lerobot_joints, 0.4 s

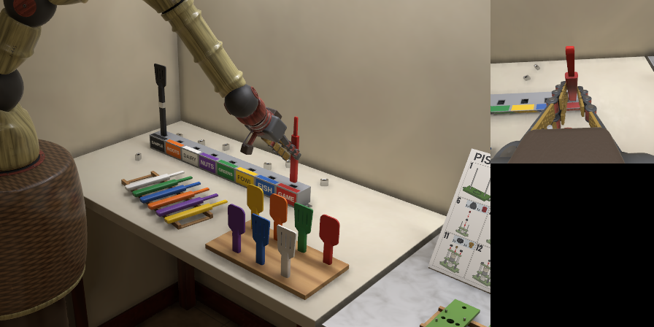R joints 44 29 30 88 -84 -28 50, 647 -408 160, 70 -2 -71, -2 -100 1, 21. Torso joints 278. Base. Camera -670 -1440 889, 67 61 -42, 67 -74 0
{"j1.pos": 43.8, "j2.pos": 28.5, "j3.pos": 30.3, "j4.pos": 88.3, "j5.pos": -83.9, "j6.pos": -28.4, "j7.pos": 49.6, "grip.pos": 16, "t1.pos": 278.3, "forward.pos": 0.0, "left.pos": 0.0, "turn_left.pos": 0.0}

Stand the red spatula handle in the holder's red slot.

{"j1.pos": 43.3, "j2.pos": 29.2, "j3.pos": 30.4, "j4.pos": 87.7, "j5.pos": -83.7, "j6.pos": -28.2, "j7.pos": 49.3, "grip.pos": 0, "t1.pos": 278.3, "forward.pos": 0.1, "left.pos": 0.0, "turn_left.pos": 0.0}
